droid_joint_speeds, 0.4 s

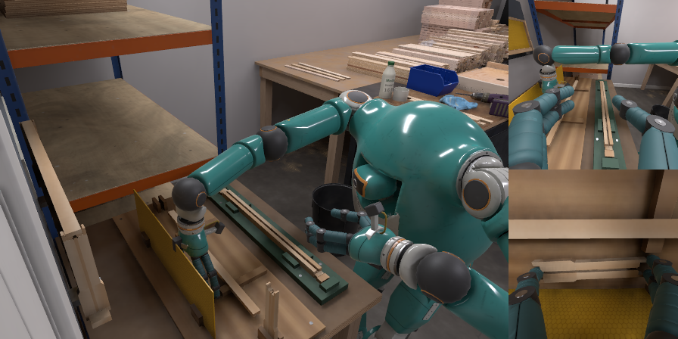R joints 105 14 -65 28 79 -88 -70, 644 -9 13, 3 1 -100, -27 96 0, 126, tips 0 -81 142, 12 81 142, -12 81 143. L joints 26 65 13 126 -54 53 -130, 408 162 235, 25 -95 -17, -97 -25 0, 55, tips 0 37 145, 12 -35 146, -12 -35 146. Torso joints 437. Base. Camera 753 637 676, -33 -80 -50, -93 38 0

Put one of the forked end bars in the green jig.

[0.04, 0.10, -0.04, 0.18, 0.07, -0.06, 0.10, 0.00, 0.000, 0.000, 0.000, 0.000, 0.000, 0.000, 0.000, 0.000, 0.000, 0.00, 0.00, 0.00, 0.00, 0.00, 0.00, 0.00, 0.56, 0.000, 0.000, 0.000, 0.000, 0.000, 0.000, 0.000, 0.000, 0.000, -0.001, 0.000, 0.000, 0.000]
